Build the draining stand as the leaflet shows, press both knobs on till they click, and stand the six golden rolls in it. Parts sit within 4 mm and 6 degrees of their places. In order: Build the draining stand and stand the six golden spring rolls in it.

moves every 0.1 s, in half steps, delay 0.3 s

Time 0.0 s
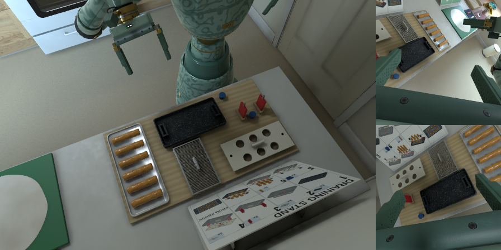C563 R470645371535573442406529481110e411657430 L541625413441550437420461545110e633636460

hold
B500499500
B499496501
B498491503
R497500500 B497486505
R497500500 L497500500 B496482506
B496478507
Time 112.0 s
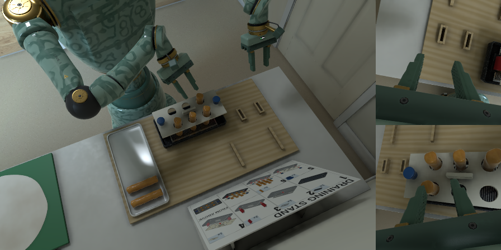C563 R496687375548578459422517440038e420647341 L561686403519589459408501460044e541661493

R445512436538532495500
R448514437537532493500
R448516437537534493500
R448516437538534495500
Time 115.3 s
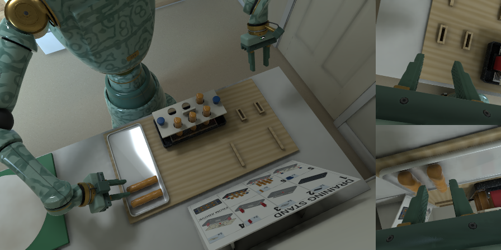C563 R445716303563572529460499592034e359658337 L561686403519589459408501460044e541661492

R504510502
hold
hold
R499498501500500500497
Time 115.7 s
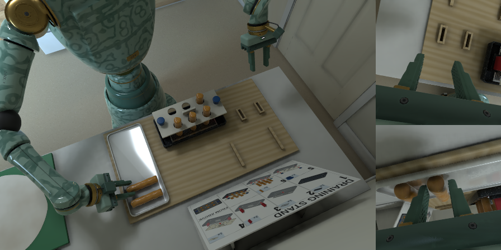C563 R448723304564571528460500591031e363661337 L561686403519589459408501460044e541661492

hold
R500498500500500500497
hold
R500500500500500500497
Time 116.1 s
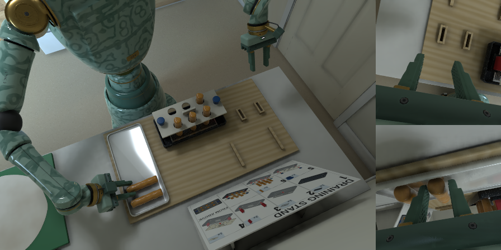C563 R448723304564571528460500591029e363661337 L561686403519589459408501460044e541661492

R499500501
hold
hold
R499500501500500500497
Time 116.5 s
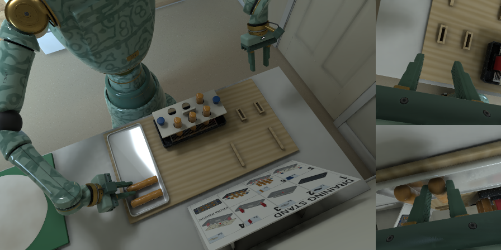C563 R448723304564571528460500591024e363661337 L561686403519589459408501460044e541661492

R499500501500500500496
hold
R500500500
hold
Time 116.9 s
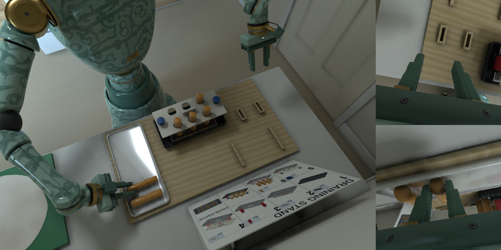C563 R448723304564571528460500591021e362661337 L561686403519589459408501460044e541661493

hold
R500482500499500501500
R500462503496496501500
R502438509481484503500
R508424517469472504500
R516418526463468507500
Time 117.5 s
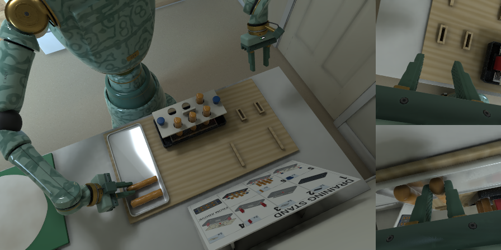C563 R448722304564572528460500591020e362661337 L561686403519589459408501460044e541661492

R521424535460466507500
R525428542460464507500
R529432550462464505500
R533438554463466507500
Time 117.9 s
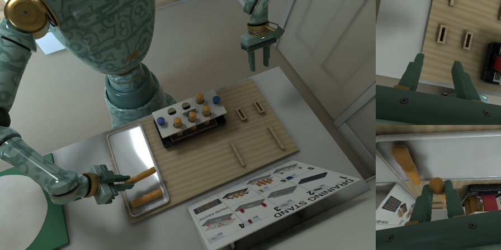C563 R450705308556580522443518580020e358652335 L561686403519589459408501460044e541661493

R534444556461466508500
R537446558460466507500
R538448560462466505500
R539452561462466505500
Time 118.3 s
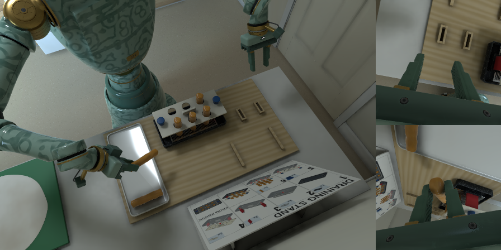C563 R455693317549586513426533558020e359648333 L561686403519589459408501460044e541661492

R542456564460466507500e555478486
R543458566461466508500
R543460566463466507500
R543466569463464507500
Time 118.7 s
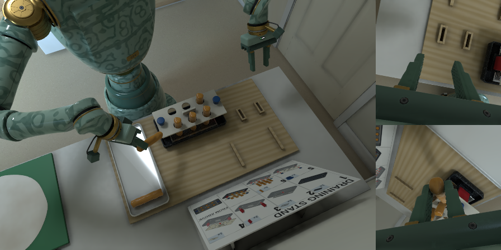C563 R463682329543590498413542527020e367645331 L561686403519589459408501460044e541661492

R545468570460464507500
R547470570460466507500
R547474570462466505500
R549480572462466505500
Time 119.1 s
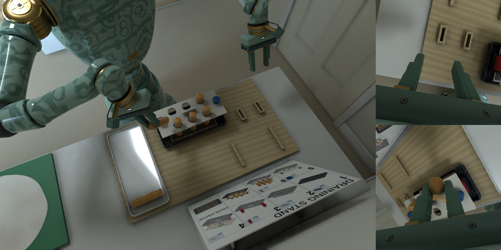C563 R473673344542589481409540487020e386639329 L561686403519589459408501460044e541661492

R549486572460466507500
R549498572460466507500
R547512570462468505500
R538530557464470505500e570520536
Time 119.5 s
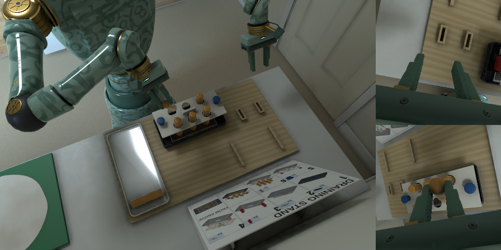C563 R482669357544584468414529458020e401635331 L561686403519589459408501460044e541661492

R528542542467472505500
R516540523477478505500
R505528509486486502500
R500514503
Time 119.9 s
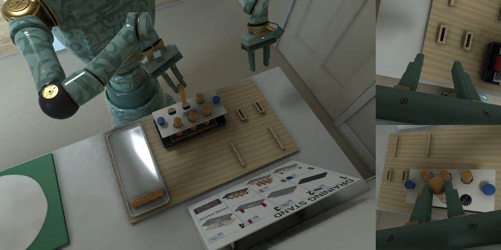C563 R492672372550574455428507431020e421636340 L561686403519589459408501460044e541661492

R499504501497498500500
hold
hold
hold
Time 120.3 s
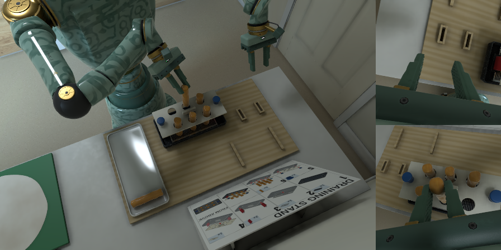C563 R494678374553570453434499425020e423639341 L561686403519589459408501460044e541661492

R499512499
R499530499
R499552501
R499568501
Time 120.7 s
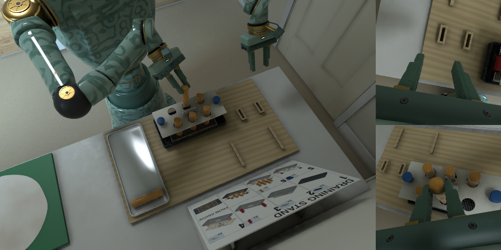C563 R494678374553570452434499425020e423639341 L561686403519589459408501460044e541661493

R499570501
R499560501
R499542501
R499528501
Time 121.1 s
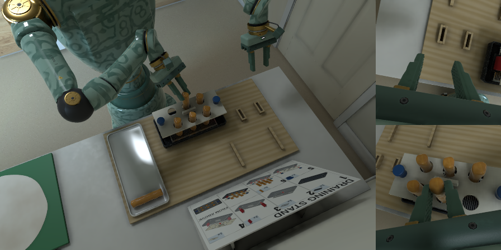C563 R494690374553570452434499425020e422646341 L561686403519589459408501460044e541661493

hold
hold
hold
R500500500500500500518
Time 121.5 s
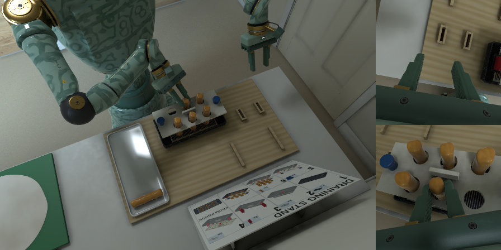C563 R494698375553570453434499425020e421652343 L561686403519589459408501460044e541661492

hold
hold
hold
hold
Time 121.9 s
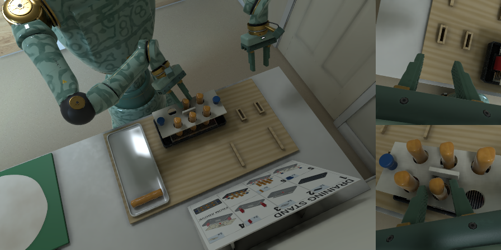C563 R494698374553570453434499425038e420652343 L561686403519589459408501460044e541661492

hold
R494484505
R488468508501502499500
R480456505509508498500
R475452496519514497500
R466460474527522497500
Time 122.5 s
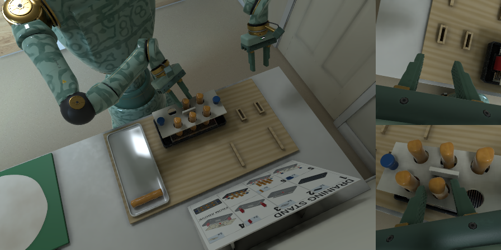C563 R493695375553570453434500425038e421651342 L561686403519589459408501460044e541661492

R457472453533530495500
R455488438537534493500
R457498434538534495500
R458506430538532495500
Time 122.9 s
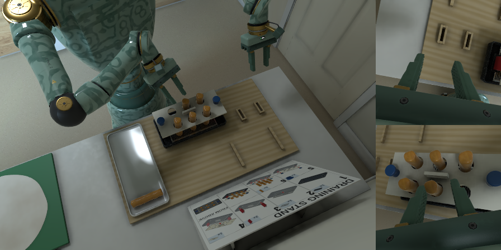C563 R487688372549576457426512434038e417647339 L561686403519589459408501460044e541661493

R460510431537532493500
R460512431537532493500
R461514433537532493500
R462514432537534493500
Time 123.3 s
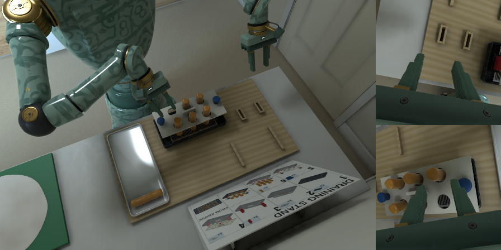C563 R478688358544584469413530460038e398646332 L561686403519589459408501460044e541661493

R462516432538534495500
R465518432538532495500
R467518433537532493500
R465520432537534493500
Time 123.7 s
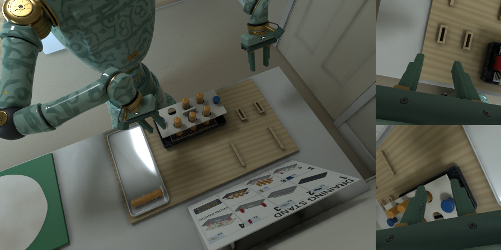C563 R470692342541590485409541497038e377647330 L561686403519589459408501460044e541661493

R467520433537532493500
R467520433537532493500
R468522432537534493500
R469522433537534493500
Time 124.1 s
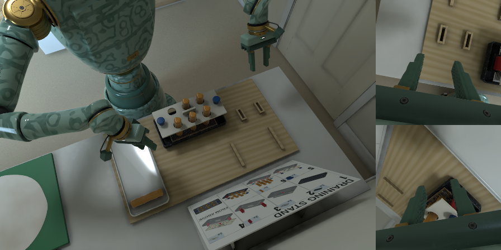C563 R463696327543590500414541530038e366648332 L561686403519589459408501460044e541661493

R469524433537532493500
R471524435537532493500
R472526433537534493500
R475528434537534493500
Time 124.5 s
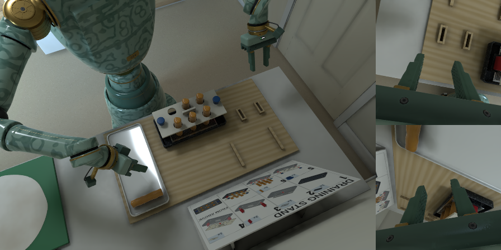C563 R457700315548587512425534557038e362648333 L561686403519589459408501460044e541661493

R475532434537532493500
R478534439536530495500
R483536448531528496500
R492530464521522497500
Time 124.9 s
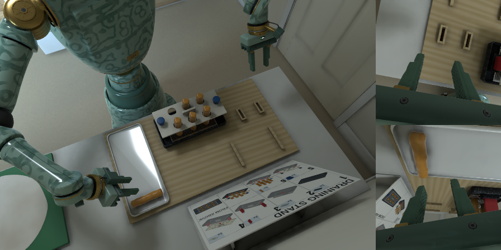C563 R451707299557579524445515582038e365653333 L561686403519589459408501460044e541661493

R498522483514514498500
R500510494
hold
hold
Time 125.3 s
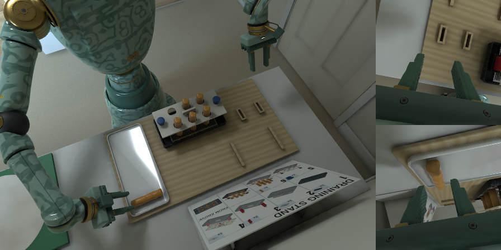C563 R449714291563572529459500591038e373657333 L561686403519589459408501460044e541661492

hold
hold
R504510502500502500497
R510522505500502500496
R514532506
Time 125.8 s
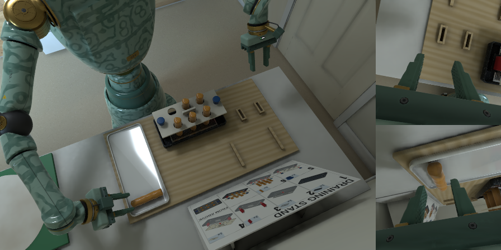C563 R449714291563572528459500591038e374657333 L561686403519589459408501460044e541661492

R514534506499500501497
R511530506
R507520505
R504510502
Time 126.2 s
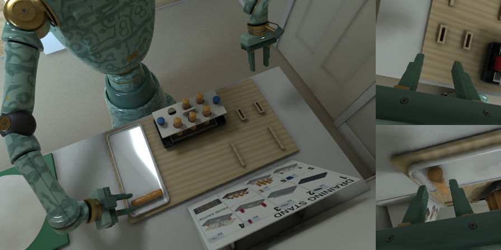C563 R451718291563572528460500592034e376659334 L561686403519589459408501460044e541661492

hold
hold
R499498501500500500497
R499498501500500500496
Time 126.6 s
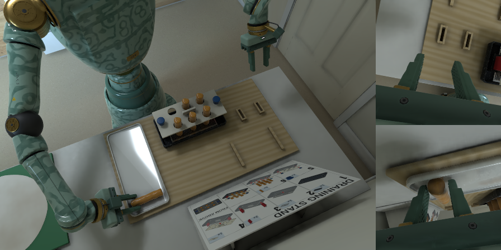C563 R453723292563573528460500592031e379661335 L561686403519589459408501460044e541661492

hold
R500498500500500500497
hold
R500498500500500500497
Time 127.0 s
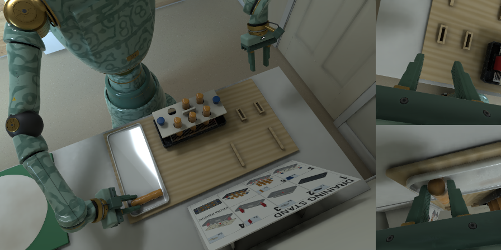C563 R453723292563573528460500592027e379661335 L561686403519589459408501460044e541661492

hold
hold
hold
R499500501500500500497
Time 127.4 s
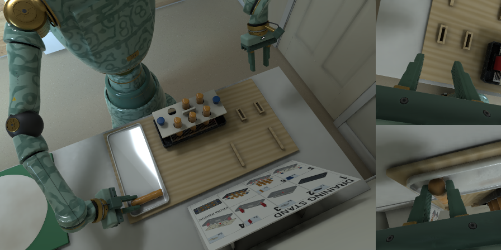C563 R453723292563573528460500592023e380661335 L561686403519589459408501460044e541661492

R499500501500500500496
R499498501500500500509
R500498500500500500497
R500498500500500500509
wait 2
